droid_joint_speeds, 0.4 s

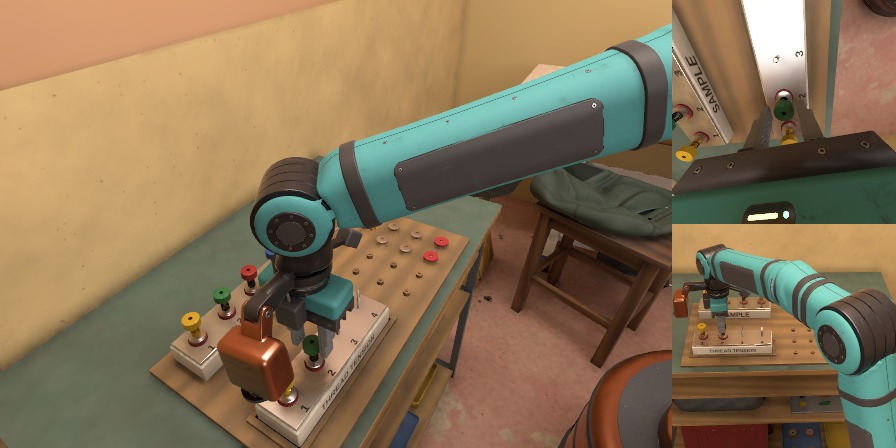R joints -16 19 91 0 70 -63, 802 210 823, 0 0 -100, -98 20 -1, 35. Camera 646 530 1279, 27 -76 -59, -95 -30 -4

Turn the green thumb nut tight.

[0.00, 0.00, -0.01, -0.01, 0.01, -2.08, 0.68]
